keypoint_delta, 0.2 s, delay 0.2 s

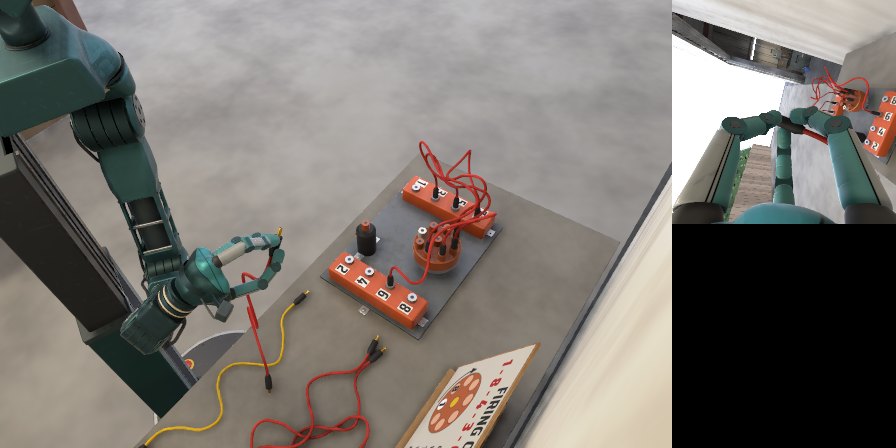R -160 670 515, 84 4 54, -17 97 20, 14, tips 0 -12 153, 15 9 153, -15 9 152. Base. Camera 1180, -6 77 64, 100 8 0

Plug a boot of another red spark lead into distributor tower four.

R497500507487513518491486512t500500500i488495494m512493494 B520499466
